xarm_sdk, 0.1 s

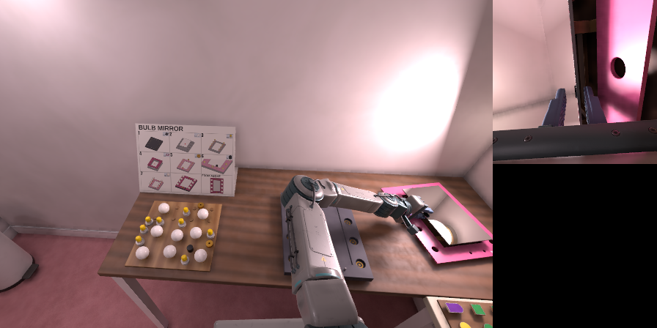R 525 -546 54, 10 -92 -38, -4 37 -93, 24. Base. Camera 7 148 782, 75 -2 -67, -2 -100 0
arm.set_servo_cartesian([524.5, -546.0, 53.6, -112.1, 0.1, -174.1])
arm.set_gripper_position(185)
base.move(0.0, 0.0, 0.0)

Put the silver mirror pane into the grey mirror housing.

arm.set_servo_cartesian([524.4, -552.0, 51.4, -111.7, 0.0, -174.1])
